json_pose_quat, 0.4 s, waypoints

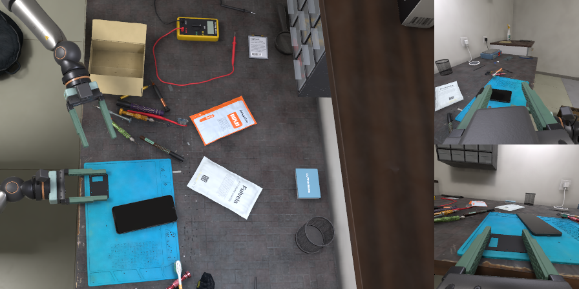R 611 -158 14, 100 7 -5, 7 -100 0, 63. L 605 -92 185, 36 -91 -20, -92 -38 10, 61. Camera 652 -666 1574, 16 37 -91, 99 -5 16
{"right": {"position": [0.611, -0.158, 0.014], "rotation": [0.024, -0.723, -0.024, -0.690], "gripper": 0.063}, "left": {"position": [0.605, -0.092, 0.185], "rotation": [0.382, 0.662, -0.403, 0.503], "gripper": 0.061}}

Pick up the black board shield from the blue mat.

{"right": {"position": [0.615, -0.158, 0.014], "rotation": [0.023, -0.726, -0.024, -0.687], "gripper": 0.076}, "left": {"position": [0.605, -0.091, 0.184]}}
